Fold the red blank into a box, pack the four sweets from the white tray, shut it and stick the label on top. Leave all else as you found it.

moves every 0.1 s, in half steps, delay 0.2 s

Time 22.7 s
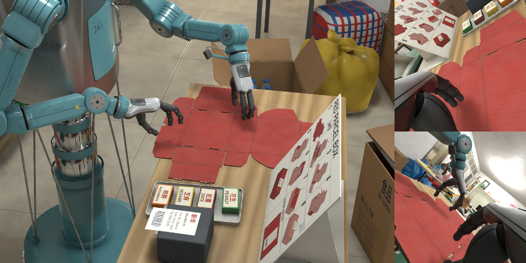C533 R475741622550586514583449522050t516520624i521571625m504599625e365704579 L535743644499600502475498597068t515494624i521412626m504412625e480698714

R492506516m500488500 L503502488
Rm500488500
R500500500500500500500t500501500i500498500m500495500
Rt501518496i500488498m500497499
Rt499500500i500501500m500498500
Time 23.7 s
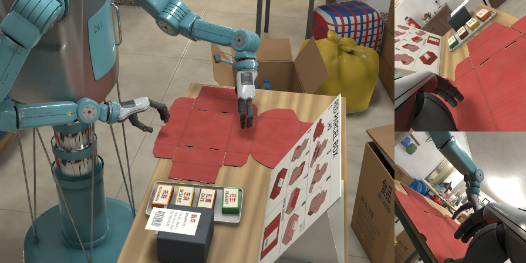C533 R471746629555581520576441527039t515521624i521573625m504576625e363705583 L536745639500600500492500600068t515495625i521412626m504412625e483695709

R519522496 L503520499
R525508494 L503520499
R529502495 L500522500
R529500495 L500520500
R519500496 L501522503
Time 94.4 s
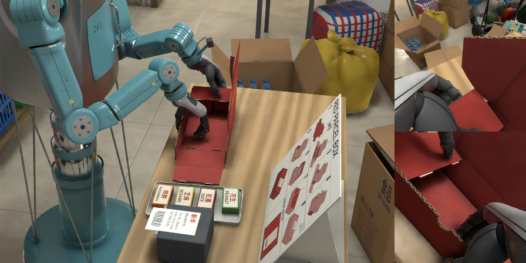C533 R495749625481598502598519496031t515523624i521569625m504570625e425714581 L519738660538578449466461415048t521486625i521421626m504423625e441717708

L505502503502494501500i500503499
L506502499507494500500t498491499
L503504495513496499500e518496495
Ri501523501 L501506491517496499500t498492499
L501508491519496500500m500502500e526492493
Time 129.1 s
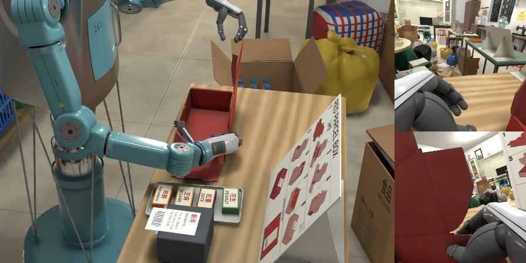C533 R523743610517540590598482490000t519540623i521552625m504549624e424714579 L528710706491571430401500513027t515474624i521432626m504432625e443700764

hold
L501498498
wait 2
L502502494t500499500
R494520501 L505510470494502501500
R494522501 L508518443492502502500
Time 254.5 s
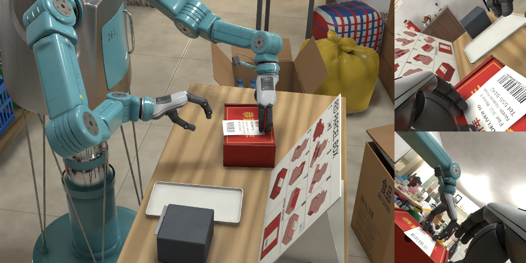C533 R503721598570571509570430509042t515519624i521575625m504575625e436681524 L547732611500600500496500600026t515474624i521433626m504432625e499686685

L498510503499500483500
L497510505497498479500
L497510505497498479500i500499500m500501499
L500512504496500481500
L502512504496500483500
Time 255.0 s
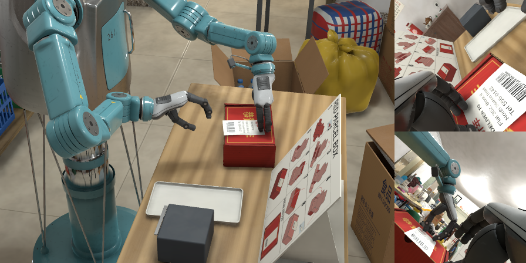C533 R503721598570571509570429509042t515519624i521575625m504575625e436681524 L547732611513599498495503600027t515473624i521433626m504431626e496691690

L508512503499500490500m500501500
L513512501t498501501i500501500
L518512502
L519512503
L518514505t496501501
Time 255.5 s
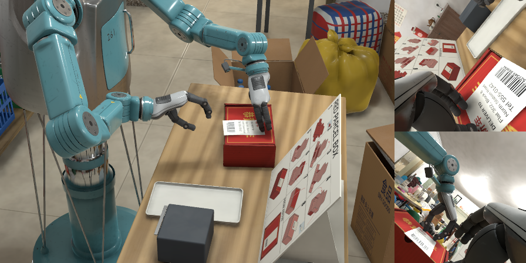C533 R502721598570571509570429509042t515519624i521575625m504575625e436681524 L548732611522597497496505600026t517473624i521432626m504433625e495692692

L515512502t497502500
L512514503t496502500
Lt495503500
hold
hold
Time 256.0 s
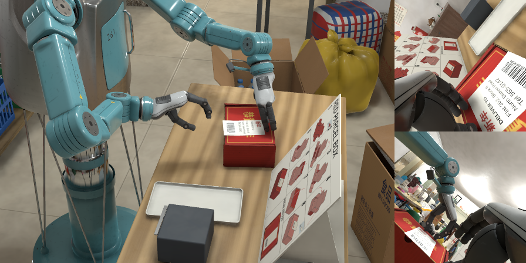C533 R502721598570571509570429509042t515519624i521575625m504575625e436681524 L551732611522598497496504600025t517472624i521433626m504433625e496691690

R511514519499506490500t500506500i500496500m500495500 Lt495503501
R520528539500512481500
R523532553501516477500i500496500m500495500e534572574 Lt495503501
R524530551502516475500i500499500m500499500e531566579 Lt495504500
R523530550502514475500t501506499i500497500m500498500e524560582
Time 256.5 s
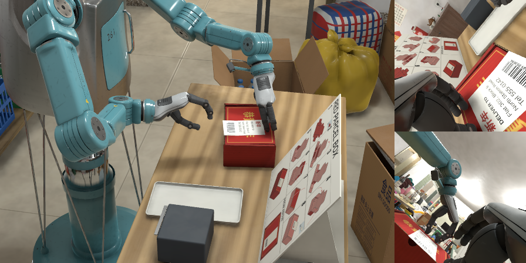C533 R506725605578562504562422504032t515524624i521571625m504570625e440692533 L551732611522597497496504600025t516472625i521433626m504433625e496691690

R524532548501514477500t500501500i501500500m500499500e519554581 Lt495504500
R526526541501512484500t500504499i500497499m500498499 Lt495504500
R528520530501506491500t500498500i500499500m501500500
R530516519500502496500m500501500 Lt496505501
R529514514m500501501
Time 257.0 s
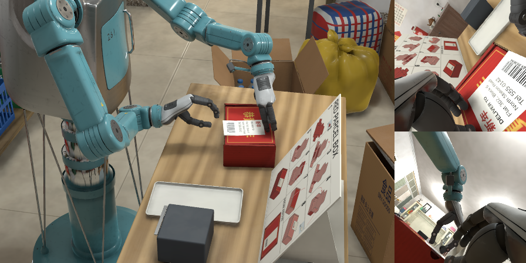C533 R513731616588547495547412497026t515528624i521569625m504568625e445704552 L551732611522597496496505600026t512474624i521433625m504433625e496691690

R519508507 Lt500503501
Lt501503501i500499500
hold
Lt501503501
R503502499 Lt502503501
R507502500
R514502500 Lt503504501
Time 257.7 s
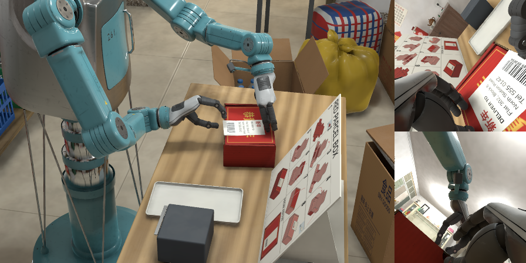C533 R516733618588547495547412497029t515525624i521569625m504569626e447704555 L551732611522597496496505600026t513474624i521432625m504433625e496691690

R517502499
R515502498
R514498500 Lt503504500
R514494500 Lt504504500
R510490499
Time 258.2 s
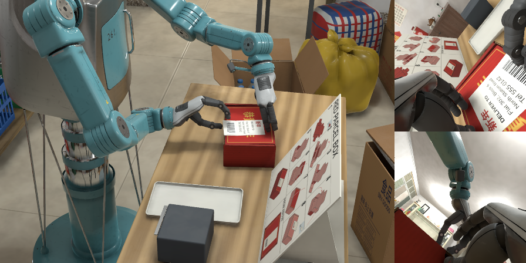C533 R520733618588547495547412497029t515525624i521569625m504569626e448704556 L552732611523597497496505600026t513474624i521432625m504433625e496691690

R510488499
R513488499
R514488497 Lt503499500i500502499m500501499
R518490497t501507500 Lt502493499i500505499m500503499
R521492497 Lt503488498i500508498m501504499
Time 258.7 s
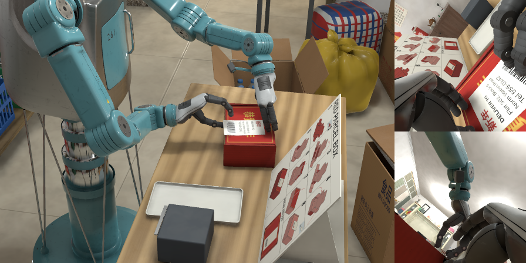C533 R521731618588547496547412497035t515519625i521569625m504569626e449703555 L552732611523597496496505600026t513474624i521433625m504433625e496691690

Rt501510499e513494501
Rt500510498 Lt502494499
Rt499511498 Lt501501500i500501500m500499500
Rt499512498 Lt500511502i500495501m499496501
Rt499512498 Li501494502
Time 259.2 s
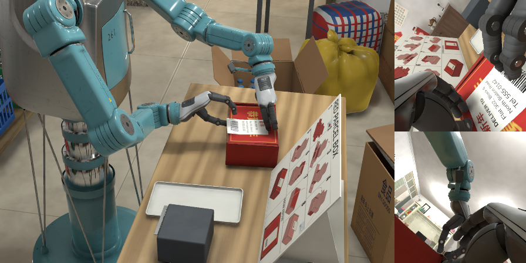C533 R523730618588548496548412497034t516521625i521569625m504569626e451702555 L552732611523597496496506600011t515463622i521438624m505437624e496691690

Lt500511503i501493502
Rt499511498 Lt500511503
Rt499511498 Lt500511503i502493502
Rt499511498 Lt500512502
R504500498 Lt501512502i502494501
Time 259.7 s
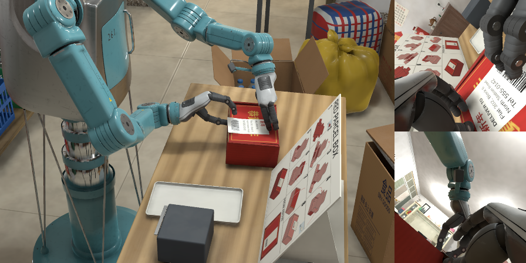C533 R523730618588548496547412497030t516524625i521569625m504569626e451702555 L552732611523597496495505600020t515469623i520435625m504433625e496691690

R501502498 Lt501512502i502494501
R500504500
R500504500 Lt501511502
R498508503t500496500 Lt502509501i500499500
R496506502t500492501 Li500501500
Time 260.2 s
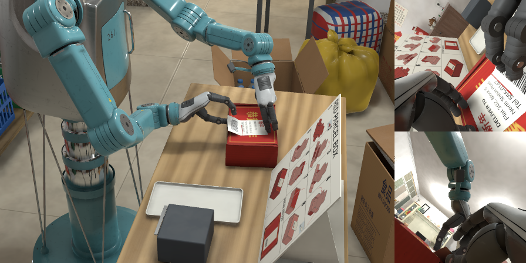C533 R523730618588547496547412497021t515533623i521569625m504569626e451703555 L552732611523597496496505600028t514474624i522429626m504433625e496691690

Lt503508501
Rt500495501 Li499502499
Li499503499
Lt504507501
R503498499
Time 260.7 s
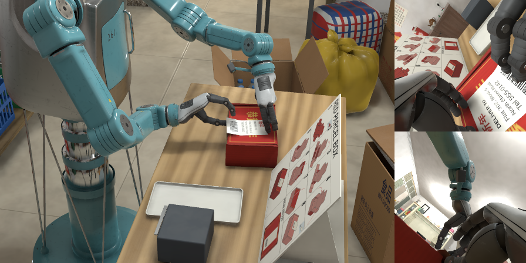C533 R522731618588547496547412497029t515525624i521569625m504569626e450703556 L552732610523597496496505600028t514475624i521431626m504433625e496691690

R504494498500502500500 Lt504506501
R508490495
R512488496499502502500 Lt505506501
R514490497
R514494500
